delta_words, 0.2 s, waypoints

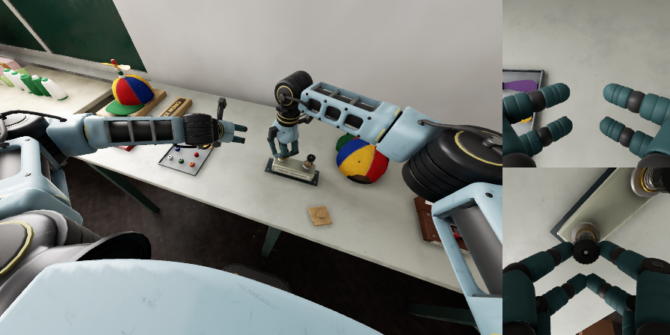R 99 435 373, 0 100 -1, 45 -1 -89, 21, tips 18 -18 130, 19 18 131, -19 6 126, -19 -6 126. L -71 417 458, 24 66 71, 95 0 -32, 26, tips 19 21 109, 19 -21 109, -19 -21 109, -19 21 109. Base. Head 17 54. Camera 543, 0 81 58, 100 0 0

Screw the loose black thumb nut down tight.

R left 3 up 1 away 10 cw 31 close 15t500515494i500477490m500492496r500508496 L right 0 open 1t500500500i500500501m500500500r500500500 B500500500 E500499
